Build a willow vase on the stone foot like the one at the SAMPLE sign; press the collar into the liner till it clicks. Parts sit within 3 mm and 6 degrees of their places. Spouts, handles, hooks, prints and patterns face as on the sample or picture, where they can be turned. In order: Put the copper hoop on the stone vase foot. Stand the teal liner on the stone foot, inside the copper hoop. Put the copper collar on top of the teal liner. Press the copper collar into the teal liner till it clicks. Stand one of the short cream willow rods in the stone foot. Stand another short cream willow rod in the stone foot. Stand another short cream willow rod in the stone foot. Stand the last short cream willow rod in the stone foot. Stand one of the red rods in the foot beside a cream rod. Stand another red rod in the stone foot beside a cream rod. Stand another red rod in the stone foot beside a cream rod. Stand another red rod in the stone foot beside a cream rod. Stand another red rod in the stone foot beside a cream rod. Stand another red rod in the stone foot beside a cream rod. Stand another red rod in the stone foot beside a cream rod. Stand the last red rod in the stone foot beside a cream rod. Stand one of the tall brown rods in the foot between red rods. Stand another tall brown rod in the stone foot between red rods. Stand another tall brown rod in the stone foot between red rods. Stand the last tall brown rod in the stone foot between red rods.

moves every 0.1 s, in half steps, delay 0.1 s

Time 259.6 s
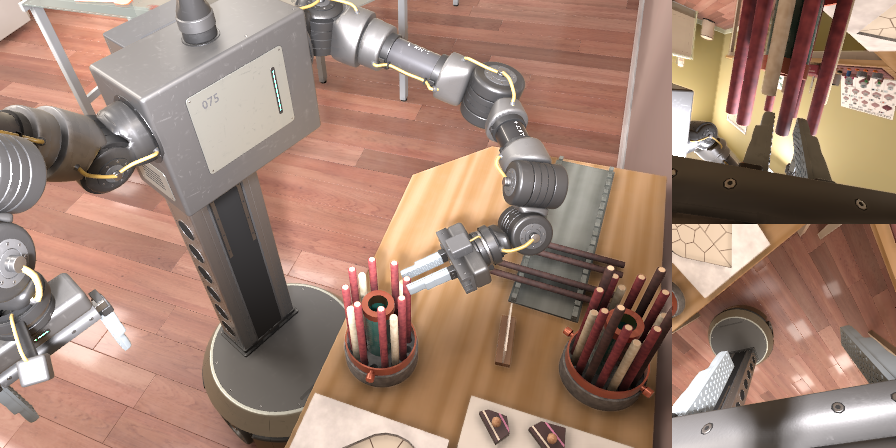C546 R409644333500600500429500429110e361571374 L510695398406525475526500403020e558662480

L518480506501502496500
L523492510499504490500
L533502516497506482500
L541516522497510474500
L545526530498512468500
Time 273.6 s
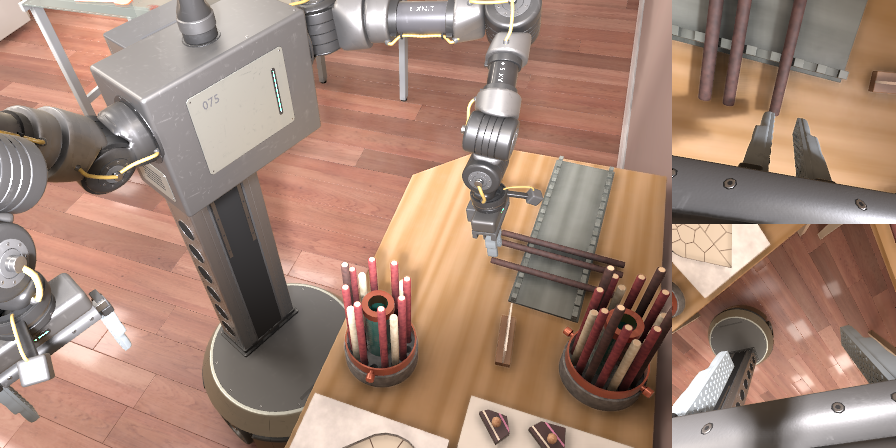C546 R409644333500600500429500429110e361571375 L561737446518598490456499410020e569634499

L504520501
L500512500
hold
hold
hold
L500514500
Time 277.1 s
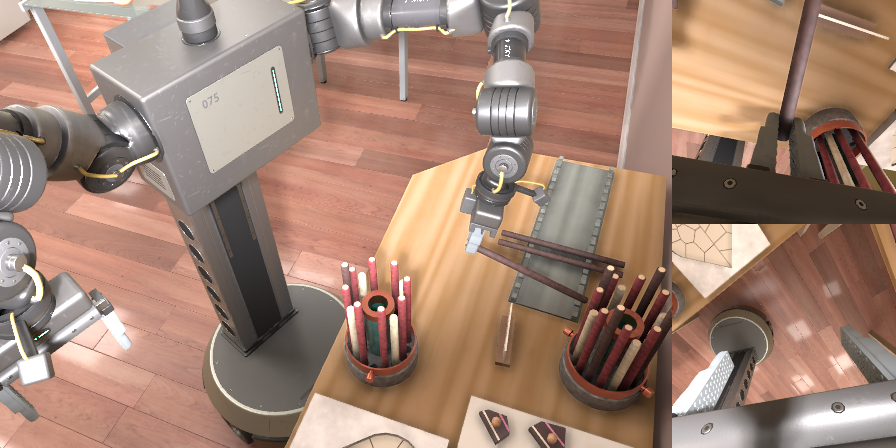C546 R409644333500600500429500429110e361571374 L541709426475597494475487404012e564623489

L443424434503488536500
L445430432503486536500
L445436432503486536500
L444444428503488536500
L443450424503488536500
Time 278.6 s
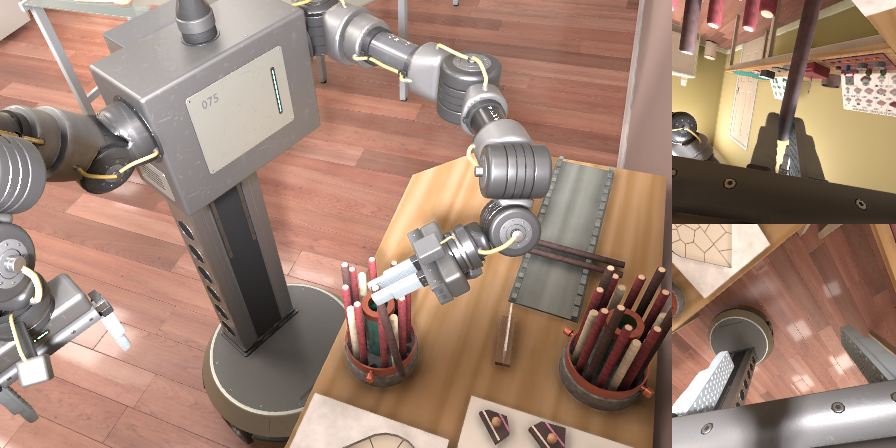C546 R409644332500600500429500429110e361571374 L495671375409536479521496402012e542642455

L491506536501496512500
L503512545500498506500
L508514537
L507510525
L503506512
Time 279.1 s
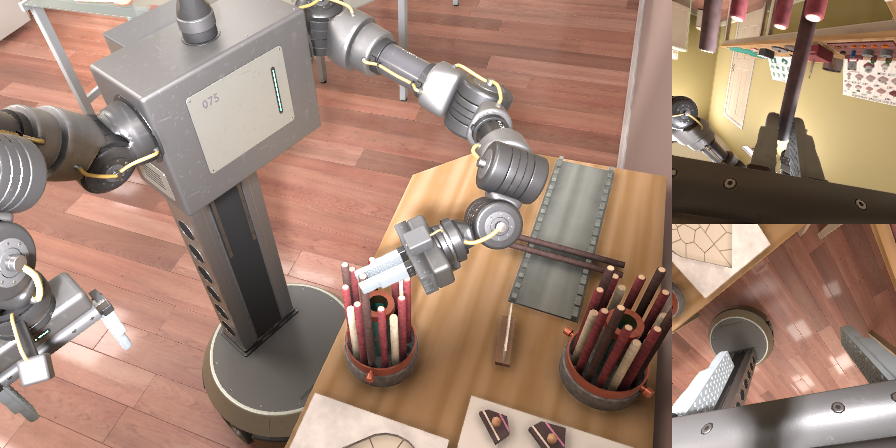C546 R409644333500600500429500429110e361571374 L491673383406524474526500404012e549658465

hold
hold
hold
L501510502
L501522502
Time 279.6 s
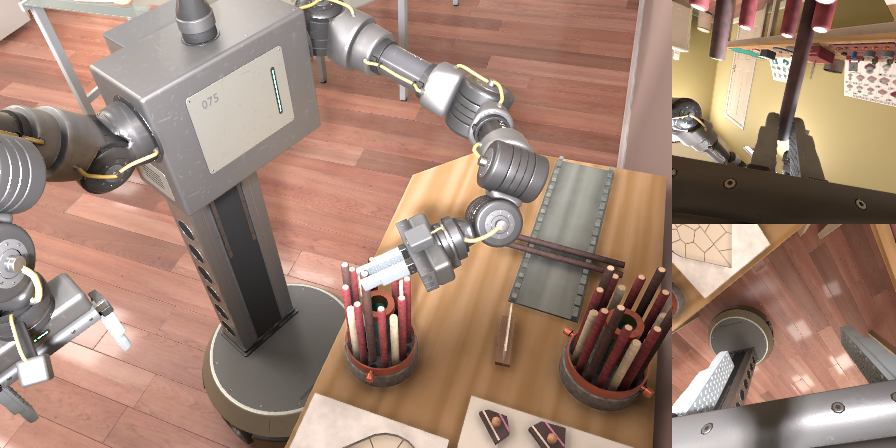C546 R409644333500600500429500429110e361571374 L491673384406524475526500403012e550659466

L501528502
L500528500
L500522500
L500516500
L501514502
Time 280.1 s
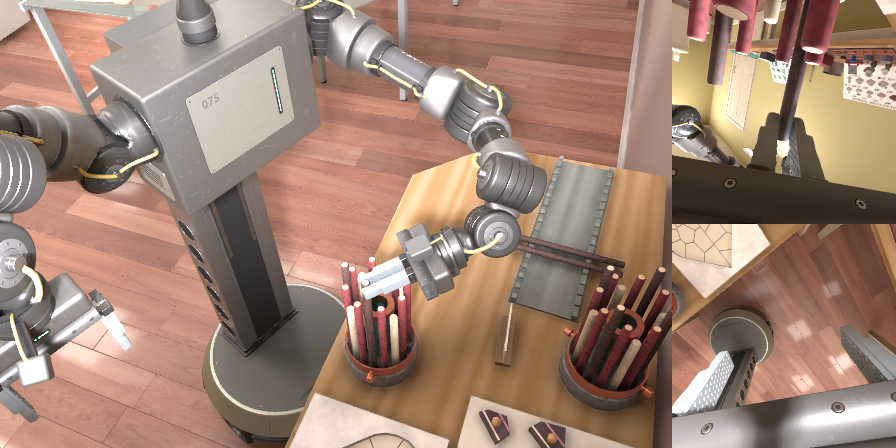C546 R409644333500600500429500429110e361571374 L491680384406524475526500403012e549662466

L501516502
L500520500
L500522500
L498522501
L500520500
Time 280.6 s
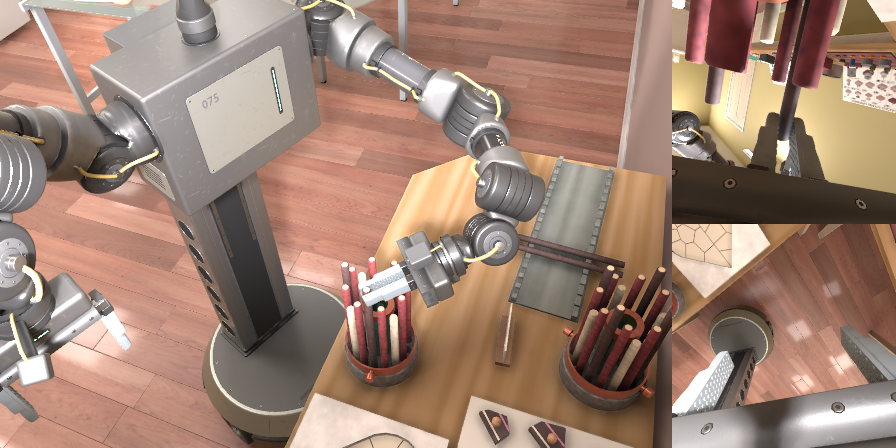C546 R409644333500600500429500429110e361571374 L491685384406524475526500403012e548664466

L500516500
L500510500
hold
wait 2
L500500500500500500510
L501500502500500500508
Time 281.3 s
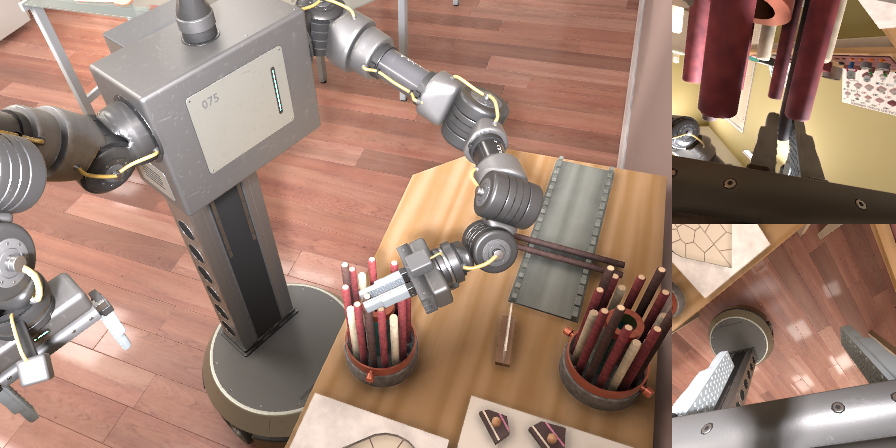C546 R409644333500600500429500429110e361571374 L491688384406524475526500403012e548665466

hold
L500500500
hold
hold
L505492503
L514476505
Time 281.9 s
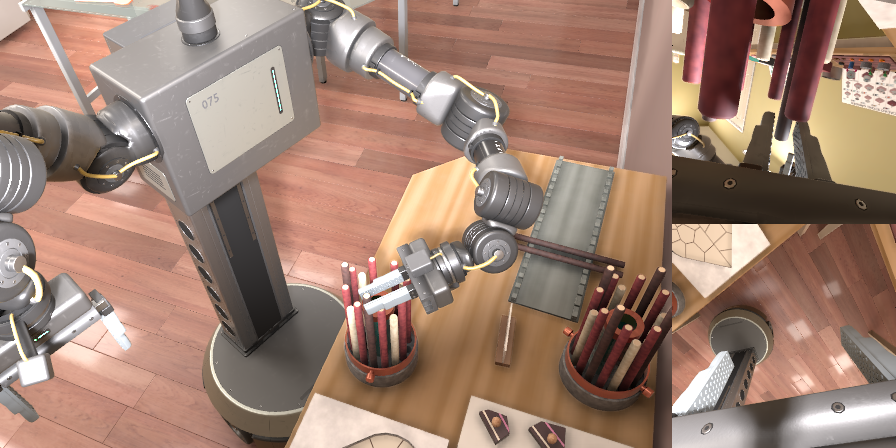C546 R409644333500600500429500429110e361571374 L491688384406524475526500403020e548665466

L518470506
L519474508501500498500
L522484515500502494500e518470512
L532490527498506486500
L544500542498508478500
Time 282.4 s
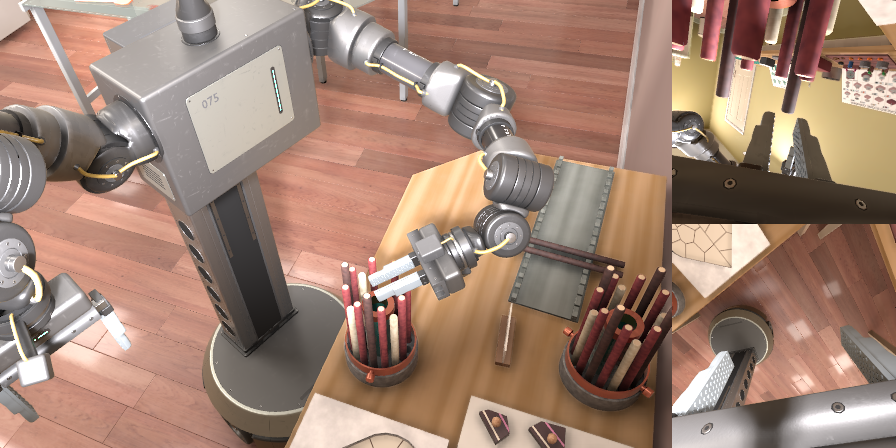C546 R409644333500600500429500429110e361571374 L496682387407527476525499403020e551660468

L555510554497510472500
L561518560497514466500
L560524563497514464500e528436534
L560530563497514464500e527436538
L558536563497514464500
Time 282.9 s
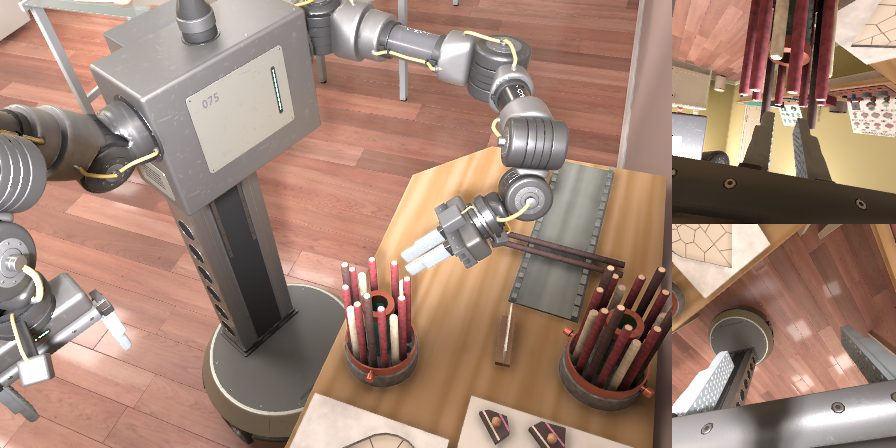C546 R409644333500600500429500429110e361571374 L511687402416552484513490401020e559645476

L557540561497514464500
L557544561497512464500
L557546559497512464500
L557548561497514464500
L557550559499514463500
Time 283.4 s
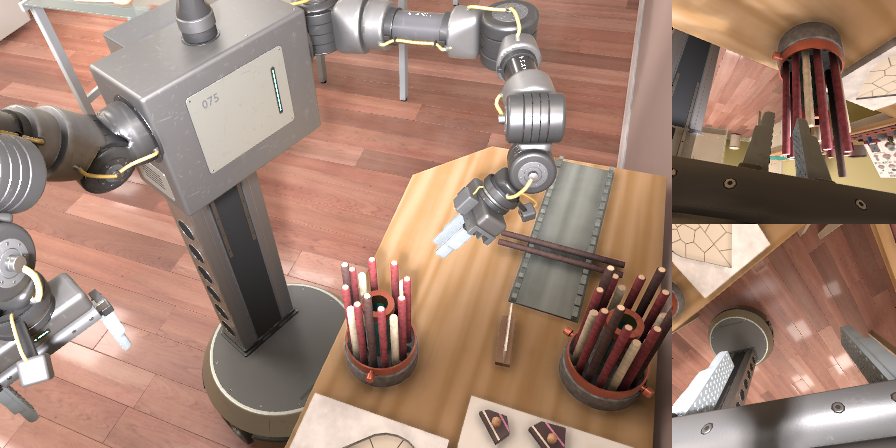C546 R409644333500600500429500429110e361571374 L527698418436577490497485401020e564636487

L557554559499512463500
L556552558497512464500
L556554558497514464500
L556556558497514464500
L556556558497512464500
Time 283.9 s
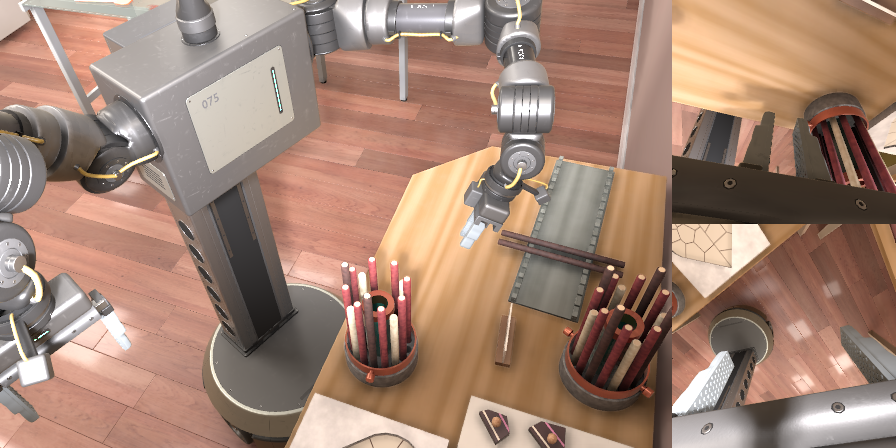C546 R409644333500600500429500429110e361571374 L542713434464593494480486403020e568634497

L556554558497512464500
L556554558497512464500e508506539
L556554556497512464500e508508539
L555550554497512464500e509514541
L555548552497512466500e509518541
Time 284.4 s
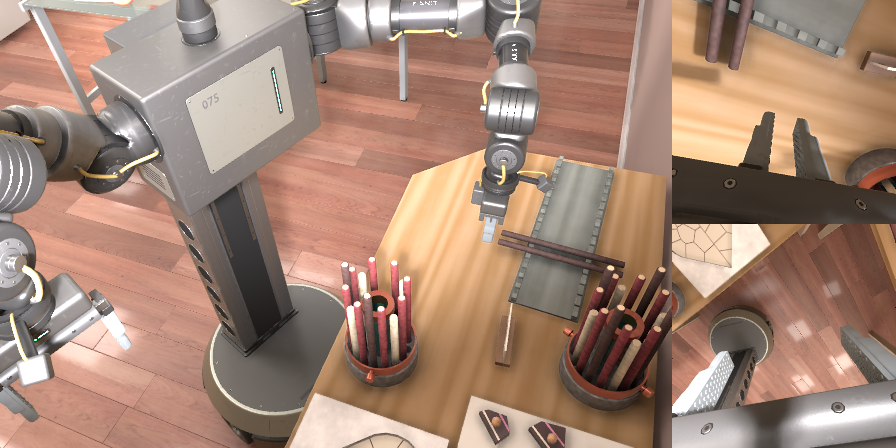C546 R409644333500600500429500429110e361571374 L558727449496600493465492407020e571636508

Re499500498 L552544548498512468500
L542540541497510472500
L531536533498508478500
L522528519498506486500
L509524510
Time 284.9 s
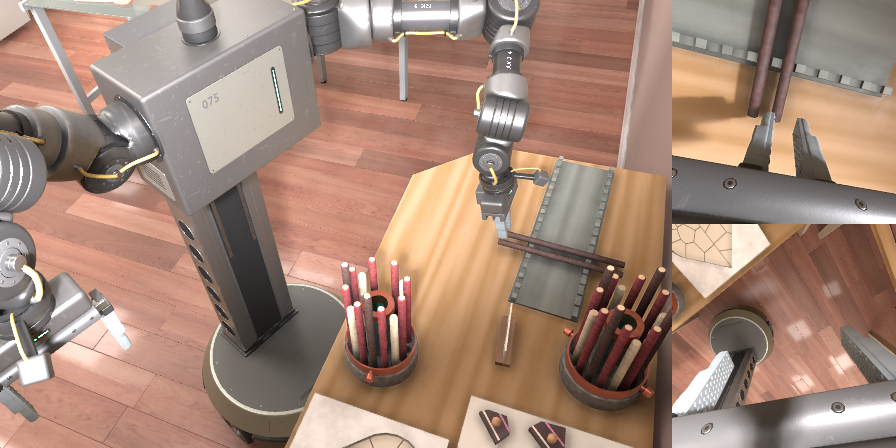C546 R409644333500600500429500429110e361571374 L569738460520597490455500411020e572642518

L502516501
L499508498
hold
hold
hold
L500514500
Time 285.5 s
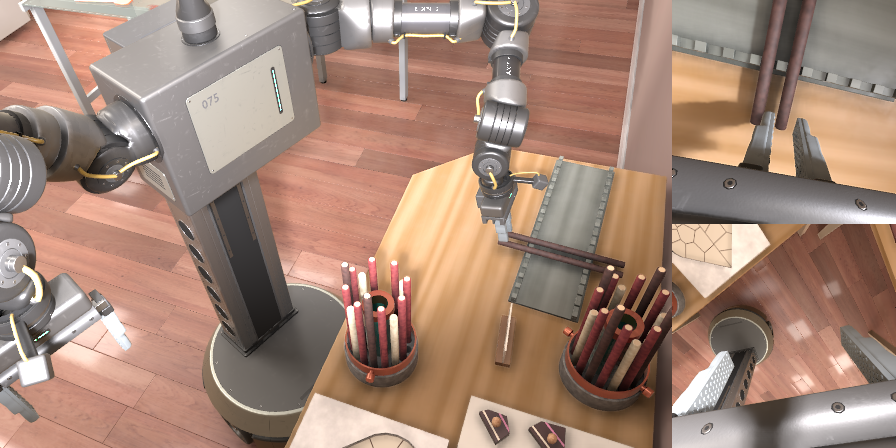C546 R409644333500600500429500429110e361571374 L570741460521597489455500411020e572645518

L500528500
L500534500
L500530500
L501522502
L501514502
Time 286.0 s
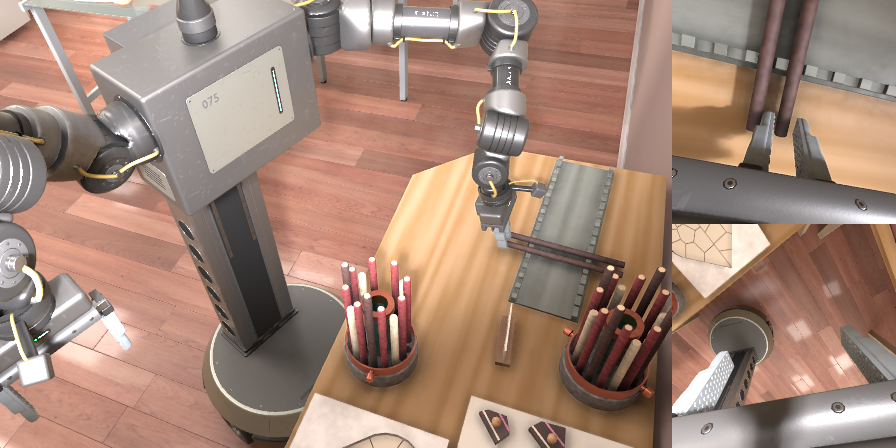C546 R409644333500600500429500429110e361571374 L570747460521597489455500411020e572649517

L500506500
L498504501
hold
L500500500499500498479
hold
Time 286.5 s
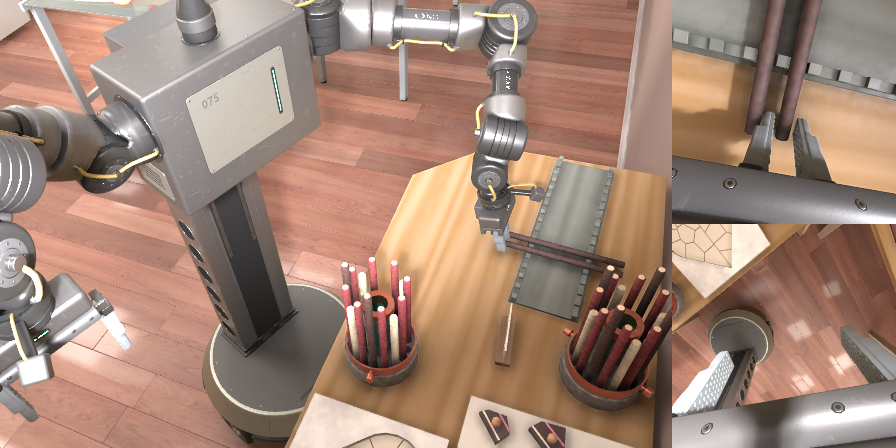C546 R409644333500600500429500429110e361571374 L570750460521597489455500411020e572650517

hold
hold
hold
hold
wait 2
L500480500
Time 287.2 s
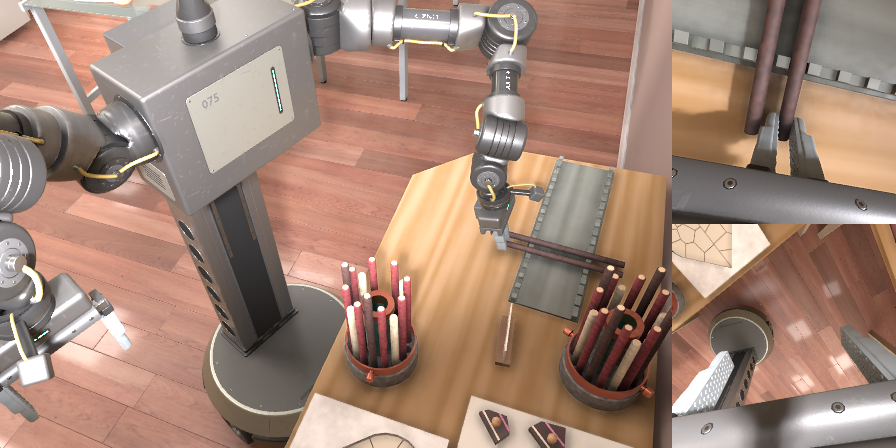C546 R409644333500600500429500429110e361571374 L570750460522597489455500411012e572650517

L498460501501500502500
L493450496502498506500
L483446490503496510500
L468432480503494520500
L451422471506492530500
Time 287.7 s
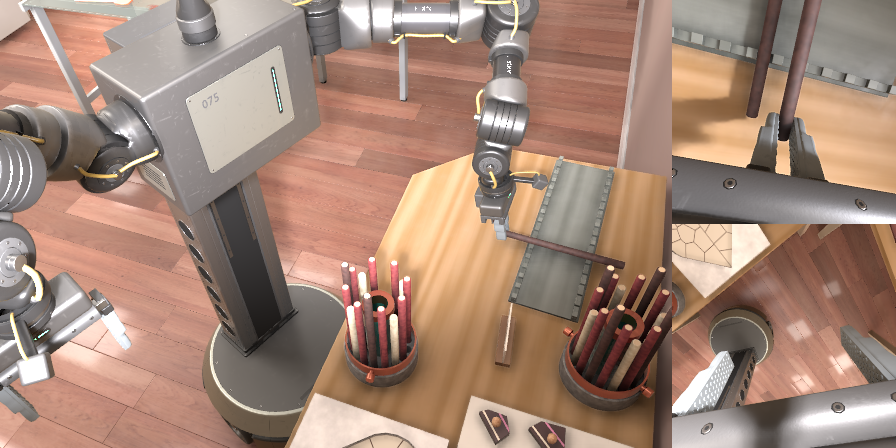C546 R409644333500600500429500429110e361571374 L567738459517598490457499410012e572644518

L446420467507490533500e497446472
L443422465507490535500e493440467
L443426465508492537500e491446467
L444430467508492537500e493462473
L444432467508490537500e491460473
